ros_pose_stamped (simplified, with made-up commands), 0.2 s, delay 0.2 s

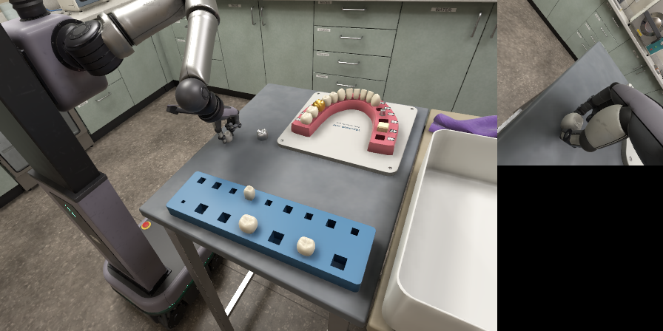R 168 -426 14, -1 -1 -100, 100 0 -1, 11, tips 13 21 105, 13 53 106, 5 36 62, -9 34 55. Base. Camera -313 -862 477, 58 46 -67, 52 -84 -13
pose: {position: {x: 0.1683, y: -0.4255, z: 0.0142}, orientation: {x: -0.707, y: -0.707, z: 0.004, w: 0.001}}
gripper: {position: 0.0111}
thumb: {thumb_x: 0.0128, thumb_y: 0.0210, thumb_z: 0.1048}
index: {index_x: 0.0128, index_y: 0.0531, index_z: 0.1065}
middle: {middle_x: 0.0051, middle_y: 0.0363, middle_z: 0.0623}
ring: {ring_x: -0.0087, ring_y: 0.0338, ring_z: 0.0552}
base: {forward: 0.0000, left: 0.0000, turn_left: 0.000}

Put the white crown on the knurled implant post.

pose: {position: {x: 0.1683, y: -0.4256, z: 0.0320}, orientation: {x: -0.707, y: -0.707, z: 0.004, w: 0.001}}
gripper: {position: 0.0000}
thumb: {thumb_x: 0.0137, thumb_y: 0.0336, thumb_z: 0.1015}
index: {index_x: 0.0152, index_y: 0.0414, index_z: 0.1023}
middle: {middle_x: 0.0051, middle_y: 0.0364, middle_z: 0.0593}
ring: {ring_x: -0.0087, ring_y: 0.0338, ring_z: 0.0522}
base: {forward: -0.0001, left: 0.0001, turn_left: 0.000}
